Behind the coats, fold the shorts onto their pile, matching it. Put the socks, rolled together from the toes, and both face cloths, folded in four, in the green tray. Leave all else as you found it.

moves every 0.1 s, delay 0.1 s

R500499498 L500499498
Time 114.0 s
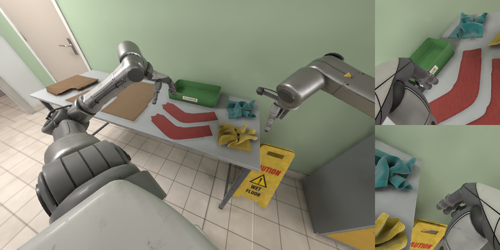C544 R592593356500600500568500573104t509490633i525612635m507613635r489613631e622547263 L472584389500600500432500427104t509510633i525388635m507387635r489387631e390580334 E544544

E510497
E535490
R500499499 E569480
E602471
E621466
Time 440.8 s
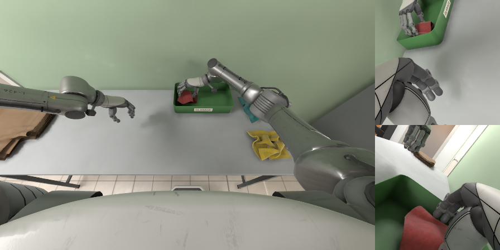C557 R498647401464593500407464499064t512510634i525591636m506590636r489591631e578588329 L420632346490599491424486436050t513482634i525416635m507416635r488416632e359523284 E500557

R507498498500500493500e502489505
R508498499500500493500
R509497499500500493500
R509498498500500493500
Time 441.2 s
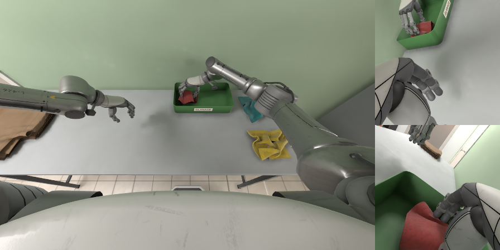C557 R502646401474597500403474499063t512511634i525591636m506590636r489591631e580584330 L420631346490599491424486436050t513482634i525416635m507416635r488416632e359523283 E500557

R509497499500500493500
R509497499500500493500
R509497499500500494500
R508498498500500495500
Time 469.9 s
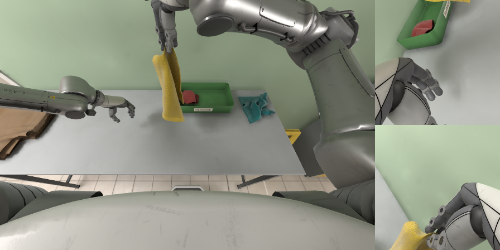C557 R486547349491599515450483585000t517539635i527554636m507557636r489551632e583539337 L420632346490599491424486436050t513482634i525416635m507416635r488416632e359523284 E500557

Rt503524491
Rt503524491
Rt503524491
Rt503524491
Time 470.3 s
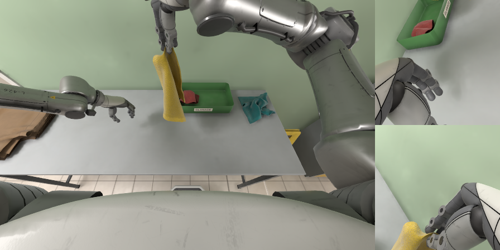C557 R486547349491599515450483585000t517539635i527554636m507557636r489551632e583539337 L420632346490599491424486436050t513482634i525416635m507416635r488416632e359523284 E500557

Rt503524491
Rt503524491
Rt503524491
Rt503524491
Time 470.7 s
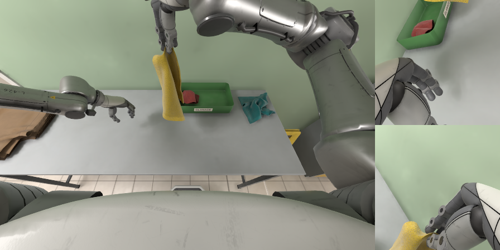C557 R486547349491599515450483585000t517539635i527554636m507557636r489551632e583539337 L420632346490599491424486436050t513482634i525416635m507416635r488416632e359523284 E500557

Rt503524491
Rt503524491
Rt503524491
Rt503524491
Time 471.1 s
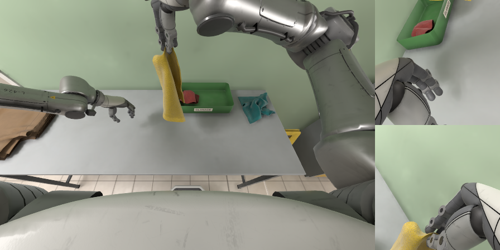C557 R486547349491599515450483585000t517539635i527554636m507557636r489551632e583539337 L420632346490599491424486436050t513482634i525416635m507416635r488416632e359523284 E500557

Rt503524491
Rt503524491
Rt503524491
Rt503524491
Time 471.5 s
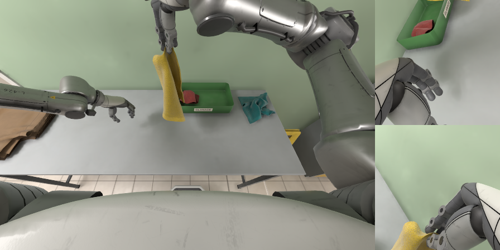C557 R486547349491599515450483585000t517539635i527554636m507557636r489551632e583539337 L420632346490599491424486436050t513482634i525416635m507416635r488416632e359523284 E500557

Rt503524491
Rt503524491
Rt503524491
Rt503524491
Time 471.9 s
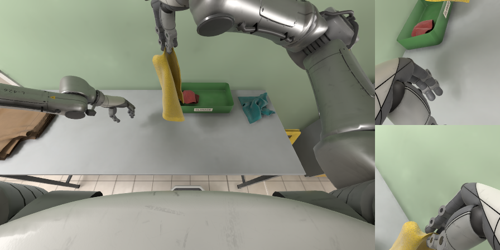C557 R486547349491599515450483585000t517539635i527554636m507557636r489551632e583539337 L420632346490599491424486436050t513482634i525416635m507416635r488416632e359523284 E500557

Rt503524491
Rt503524491
Rt503524491
Rt503524491
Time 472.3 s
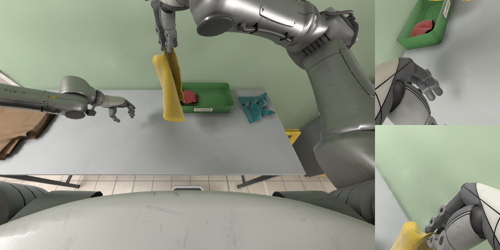C557 R486547349491599515450483585000t517539635i527554636m507557636r489551632e583539337 L420632346490599491424486436050t513482634i525416635m507416635r488416632e359523284 E500557

Rt503524491
Rt503524491
Rt503524491
Rt503524491
Rt503524491
Rt503524491
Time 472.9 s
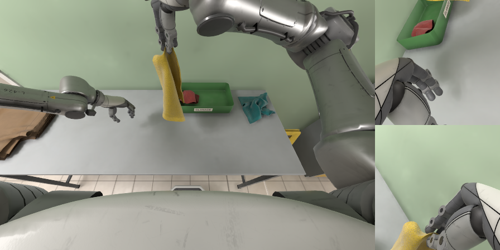C557 R486547349491599515450483585000t517539635i527554636m507557636r489551632e583539337 L420632346490599491424486436050t513482634i525416635m507416635r488416632e359523284 E500557

Rt503524491
Rt503524491
Rt503524491
R501498499500499500500t503524491 L501498499
R502498498500498500500t503524491 L502495501499499498500e502498503
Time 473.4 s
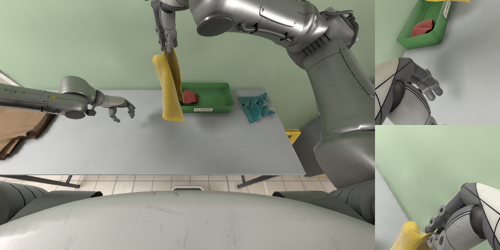C557 R486547350491599514450483585000t517539635i527554636m507557636r489551632e583539337 L420632346490599491424486436050t513482634i525416635m507416635r488416632e360523284 E500557

R502499498500496500500t503524491 L502492502497498496500e503494503
R502500498500495500500t503524491 L502489504496498494500e506490506
R503499499500493500500t503524491 L502486505494497493500e507489507
R503498499500491500500t503524491 L503482507493496491500e504493504
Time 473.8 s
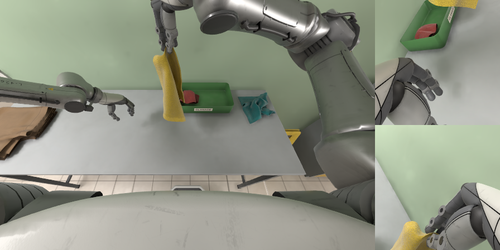C557 R486547349490599514444483581000t517539635i527554636m507557636r489551632e585540337 L421628347498599485425489435050t513482634i525416635m507416635r488416632e361520285 E500557

R503499498500489500500t503524491 L504480507492496490500e500501501
R502499498500489499500t503524491 L504479506492496489500e498505499
R502499498500489499500t503524491 L504479506492496489500
R502498498499489500500t503524491 L504479507492496489500
